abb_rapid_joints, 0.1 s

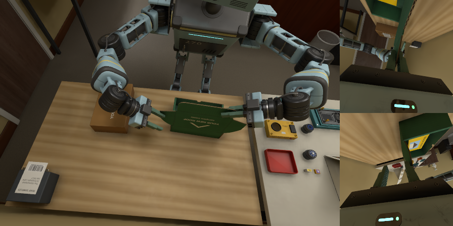R joints 124 33 -77 59 -51 79 -64, 658 -146 173, -2 77 -63, -100 -1 3, 45. L joints 138 35 -93 70 -30 66 -60, 624 82 264, -2 -86 -51, 100 0 -3, 7. Torso joints 294. Base. Camera 954 -96 805, -48 -3 -88, -15 99 5
T_ROB_R: MoveAbsJ [123.5,33.2,-76.8,59.4,-51.0,79.2,-64.2], vmax, fine, tool0;
T_ROB_R: g_MoveTo 44.8;
T_ROB_L: MoveAbsJ [138.1,34.6,-92.5,70.3,-30.2,65.7,-60.4], vmax, fine, tool0;
T_ROB_L: g_MoveTo 7.2;
Set_torso [293.9];
Set_base [0.0,0.0,0.0];

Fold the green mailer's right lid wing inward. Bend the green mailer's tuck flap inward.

T_ROB_R: MoveAbsJ [123.6,33.2,-76.7,59.4,-51.0,79.3,-64.2], vmax, fine, tool0;
T_ROB_R: g_MoveTo 44.9;
T_ROB_L: MoveAbsJ [137.9,34.7,-92.4,70.4,-30.1,65.5,-60.6], vmax, fine, tool0;
T_ROB_L: g_MoveTo 0.0;
Set_base [0.0,0.1,0.0];
